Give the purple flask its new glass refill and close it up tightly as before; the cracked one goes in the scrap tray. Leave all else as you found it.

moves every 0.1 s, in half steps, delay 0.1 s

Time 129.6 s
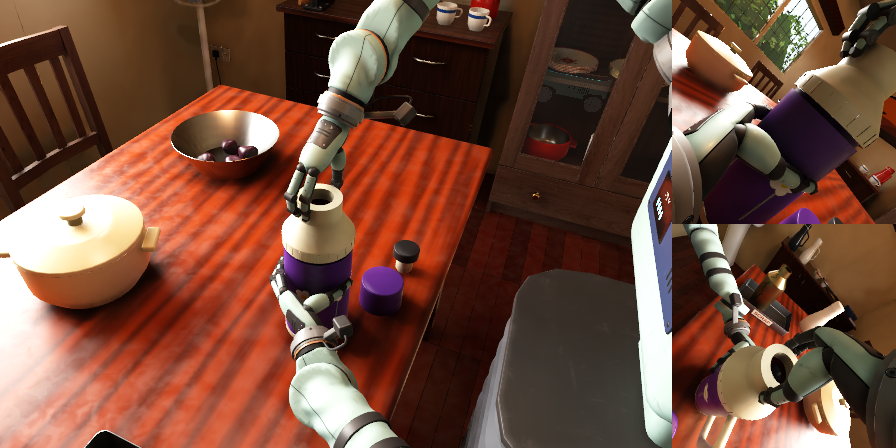C539 R497606390500600500428500430058t511503605i518574606m503574606e557510429 L497639388542497591591500458080t514511603i518402598m504401601e537620280

R499496497500604500500
R499496497499604502500e474484456
R499496497501606503500e474510478
R501496498502606501500e471528490
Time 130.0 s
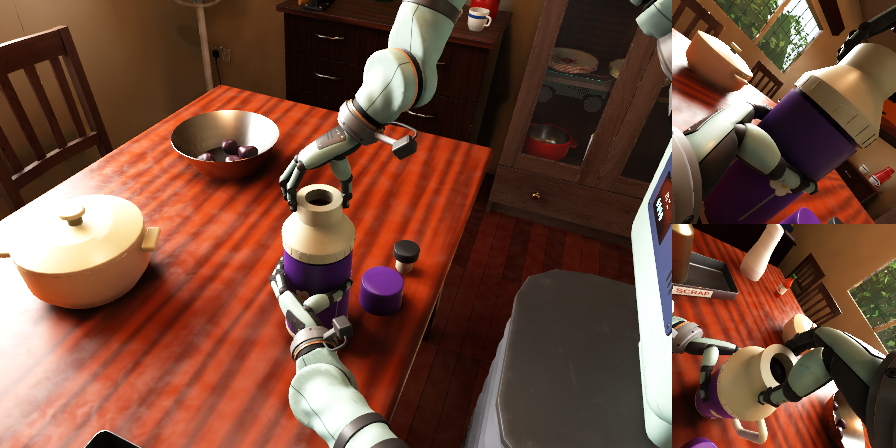C539 R497606390500600499400500503058t512503605i518574606m503573606e554502419 L497639388542497590591500458080t514511603i518402598m504401601e537620280

R501498498501604498500e465540491
R501498498501604498500e457528464 Lt499456499
R502498497500604500500
R501498496502604501500
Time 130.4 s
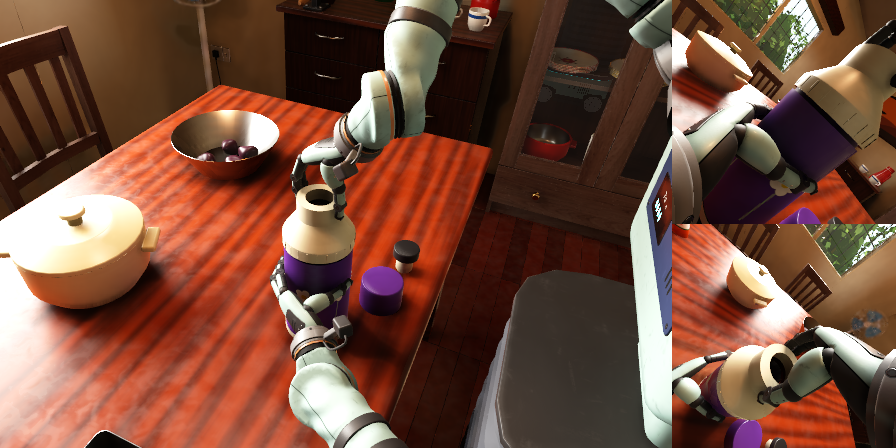C539 R498606391501600500433501574058t513503605i518574606m503573606e546508415 L497639388543497590591500457080t514511602i518402598m504401601e537620280

R501496496502596501500t502524498i499485499m501492499
R501496496502560501500t501508500i500495500m500497500
Rt500499500i500501500m500501500
Rt500499500i500501500m500501500
